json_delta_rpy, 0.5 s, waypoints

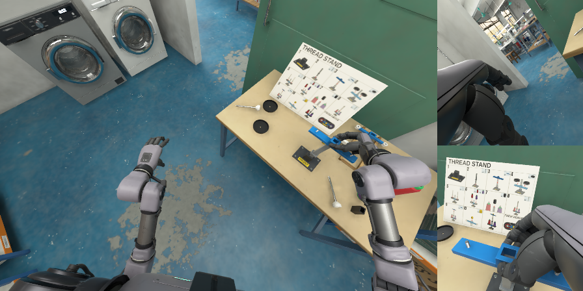R 532 -410 210, 33 43 -84, 80 -60 1, 24, tips 16 28 124, 22 67 125, 5 67 124, -12 43 55, -28 41 51. L 408 292 119, 43 6 -90, -90 -4 -43, 96, tips 15 12 123, 26 -105 124, 5 -106 125, -16 -106 122, -40 -102 103. Base. Head 9 67. Camera 218 9 739, 39 6 -92, 16 -99 0

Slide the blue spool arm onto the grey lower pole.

{"right": {"position": {"x": 0.2, "y": -0.6, "z": -56.0}, "grip": 0.10, "thumb": {"thumb_x": 3.5, "thumb_y": 27.9, "thumb_z": -10.9}, "index": {"index_x": -1.0, "index_y": -16.8, "index_z": -5.3}, "middle": {"middle_x": 0.0, "middle_y": -11.7, "middle_z": -4.3}, "ring": {"ring_x": 0.2, "ring_y": -0.4, "ring_z": 0.3}, "little": {"little_x": 0.2, "little_y": 0.1, "little_z": 0.0}}, "left": {"position": {"x": 0.1, "y": -0.3, "z": 0.0}, "thumb": {"thumb_x": 0.0, "thumb_y": -0.1, "thumb_z": 0.0}, "index": {"index_x": 0.0, "index_y": 0.1, "index_z": 0.0}, "middle": {"middle_x": 0.0, "middle_y": 0.1, "middle_z": 0.0}}, "base": {"forward": 0.0, "left": 0.1, "turn_left": 0.0}}
